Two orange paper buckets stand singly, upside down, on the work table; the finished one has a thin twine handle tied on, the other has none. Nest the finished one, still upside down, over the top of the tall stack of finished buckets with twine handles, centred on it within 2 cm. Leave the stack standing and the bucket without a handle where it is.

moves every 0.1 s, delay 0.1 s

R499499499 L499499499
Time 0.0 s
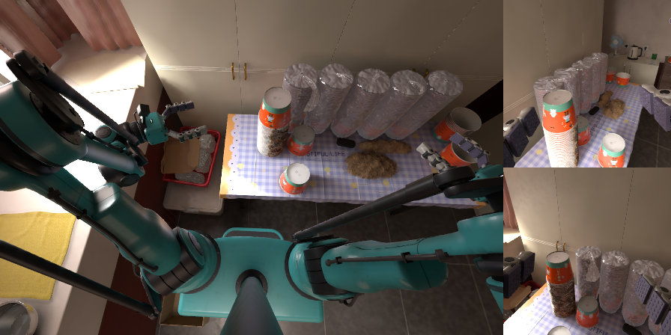C567 R615621321462520590592520534116e560548251 L460641355590514542544478413116e433555284

R499501499 L499501499
R499507498e500509500 L499507499e500509501
R500516498e501518500 L500516498e500518501
R500526498e502526500 L500526499e499527502
R500531499e505529501 L500531499e497531505
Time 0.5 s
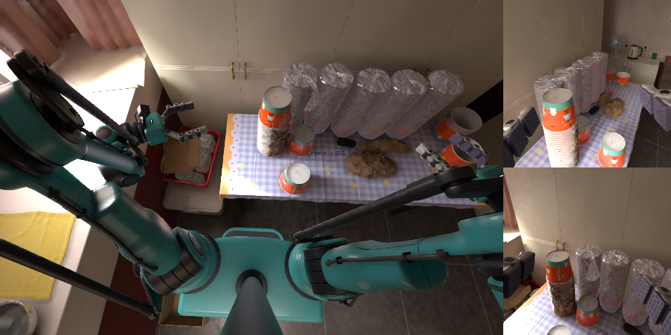C567 R615622321462520590592520534116e560549251 L460642355590515542544478413116e433557284

R500531499e505529501 L500531499e496531506
R499528499e502528501 L499529499e498530503
R499526498e500528500 L499526498e500528500
R499524498e497528500 L499524498e502527497
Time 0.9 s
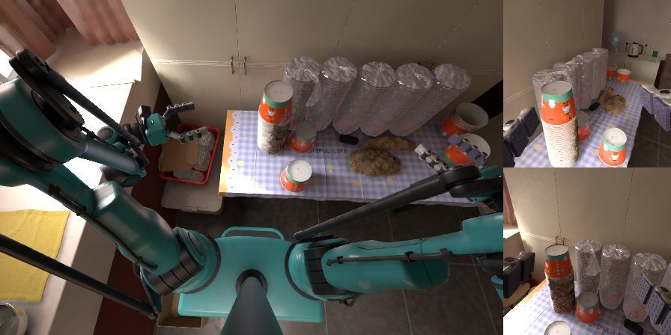C567 R615623321462520590592520534116e561549251 L460643355590514542544478413116e432557286

R500518498e495525499 L499518498e504522494
hold
hold
R499500499
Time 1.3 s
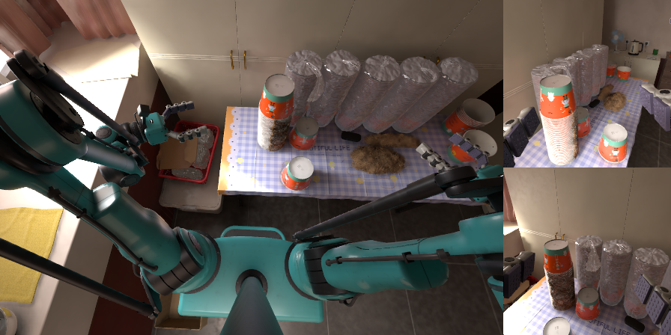C567 R615621321462520590592520534116e559548251 L459641355590515542544478413116e433555284

hold
hold
hold
L512503501500501502460
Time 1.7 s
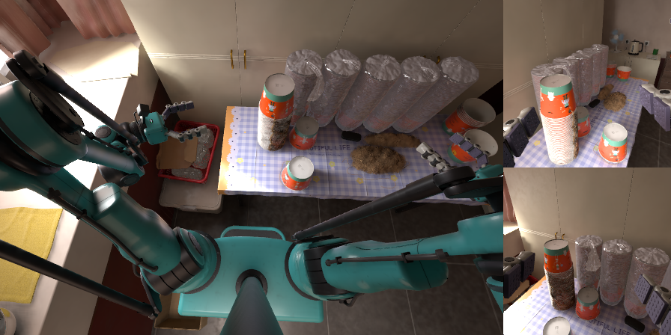C567 R615621321462520590592520534116e560548251 L459641355590515542544478413116e433555284

L526508504501502505460
L544514508501504509460
L556518511501506512460
L564520512501506514460
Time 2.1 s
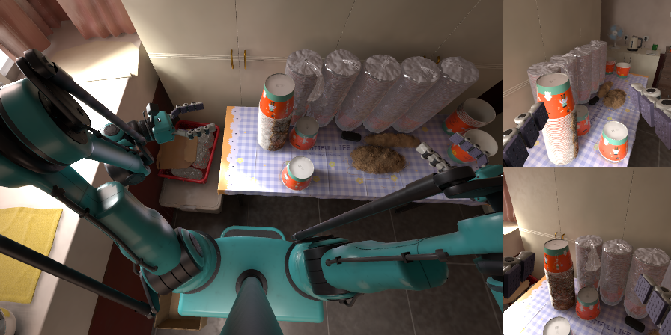C567 R615621321462520590592520534116e560548251 L469644357590520539543481412074e438555286

L567521512501506515460
L567522512501506515462
L567522512501506514500
R499498498 L567522512501507514500
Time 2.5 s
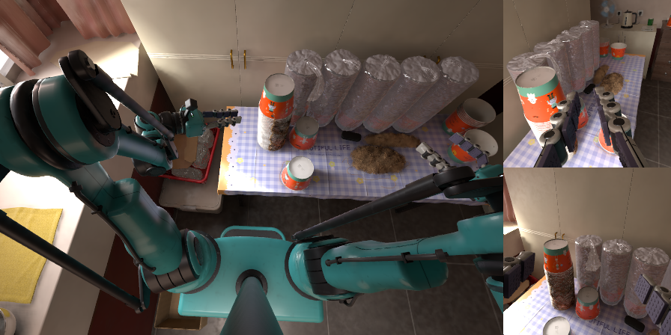C567 R615621321462520590592520534116e559548251 L490652362588534533539488408020e448554287

L567522513501507514500
L567523513501506515500
L566525513501506515500
L564528512501506515500
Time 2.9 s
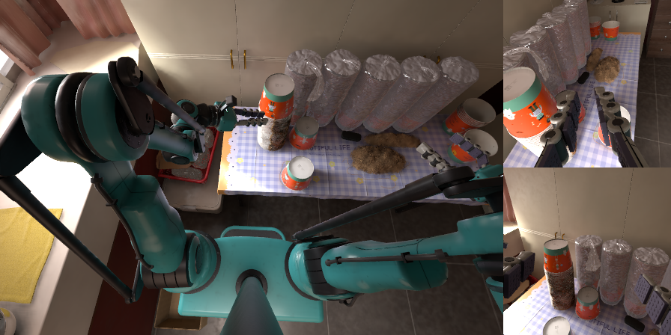C567 R615621321462520590592520534116e559548251 L512660366584547526533495406020e457555291

L562532512501507514500
L559538512501506514500
L555544511501506514500
L551549510501506514500
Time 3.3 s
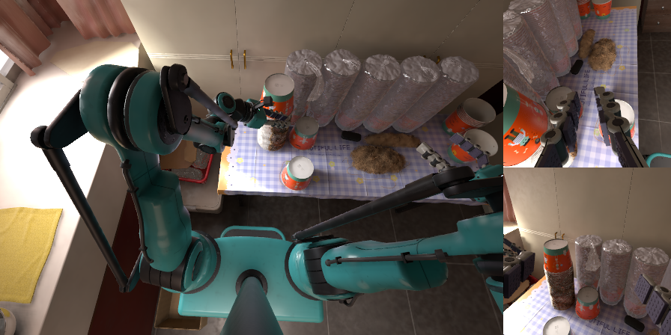C567 R615621321462520590592520534116e559548251 L533671370577560521526500403020e468560298

L545554509501506513500
L539559507501506512500
L533563506501505512500
L526566504501505511500
